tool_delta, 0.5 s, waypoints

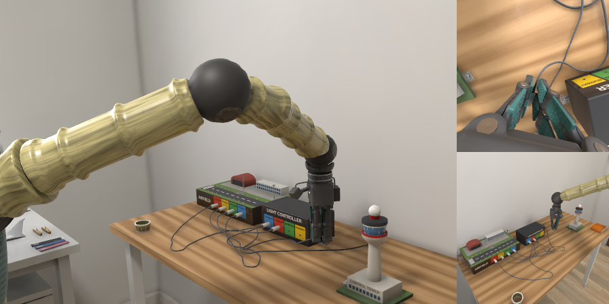R 220 526 1331, 0 100 0, -1 0 100, 10. Camera 594, -1 21 98, 100 5 0

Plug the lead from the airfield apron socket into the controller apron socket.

R625586510499501428490
